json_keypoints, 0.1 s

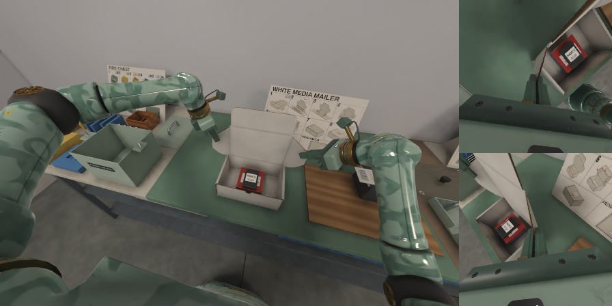R 544 -139 1043, 44 63 -65, 82 -58 -1, 2. L 550 181 1047, 18 -28 -94, -82 -57 1, 2. Base. Head 14 46. Camera 129 20 1424, 68 17 -72, 25 -97 0
{"right": {"points": [491.5, -213.9, 1121.0, 534.7, -132.4, 1043.4, 552.8, -145.1, 1043.2]}, "left": {"points": [528.2, 214.8, 1160.1, 540.8, 174.8, 1047.1, 559.0, 187.4, 1046.8]}, "base": [0.0, 0.0, 0.000], "head": [0.251, 0.798]}

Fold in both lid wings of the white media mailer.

{"right": {"points": [473.1, -199.0, 1120.8, 529.1, -125.3, 1043.7, 544.0, -139.4, 1043.7]}, "left": {"points": [516.7, 204.7, 1159.9, 535.7, 168.8, 1046.5, 550.2, 182.7, 1046.4]}, "head": [0.249, 0.799]}
